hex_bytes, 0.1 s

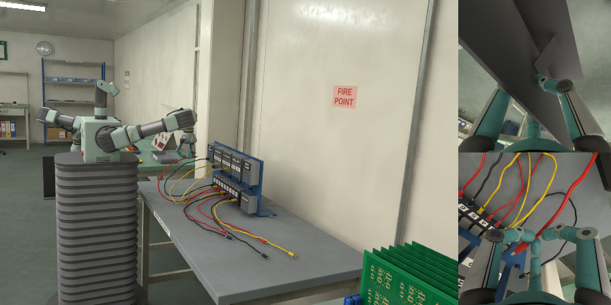R -207 427 2097, 2 100 1, -69 1 72, 10, tips 0 -8 134, 17 11 130, -8 7 134. L -1016 599 2565, -12 97 22, 43 25 -87, 0, tips 0 7 147, 5 -6 146, -4 -6 145. Base. Camera 650, 1 18 98, 100 -6 0

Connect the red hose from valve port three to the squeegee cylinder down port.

72A81B83A800800800FFF80080E7FA7F37F87F380D7FA7F3800800800800800800986800800800800800800800800800800800800
